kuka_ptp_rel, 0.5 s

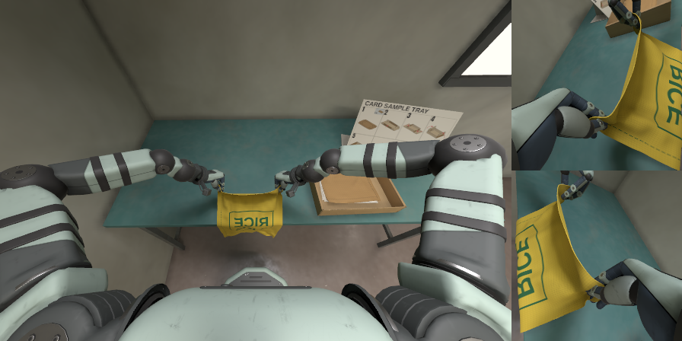R joints 105 37 49 111 27 8 -54, 454 -96 936, -22 6 -97, 79 59 -14, 0, tips 13 44 103, 20 45 106, 3 39 105, -11 38 102. L joints 94 50 66 110 39 7 -65, 460 142 936, -22 -7 -97, -81 57 14, 0, tips 11 -39 104, 19 -41 105, 3 -42 106, -11 -38 103. Torso joints 825. Base. Head 0 55. Camera 127 0 1547, 57 0 -82, 0 -100 0

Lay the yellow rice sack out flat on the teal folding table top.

R: PTP_REL {A1 -9.21, A2 -10.00, A3 0.70, A4 -24.70, A5 -4.33, A6 -4.17, A7 4.40}
R: GRIP(0.6)
L: PTP_REL {A1 -6.63, A2 -11.94, A3 -0.63, A4 -24.22, A5 -7.24, A6 -2.24, A7 2.64}
L: GRIP(0.5)
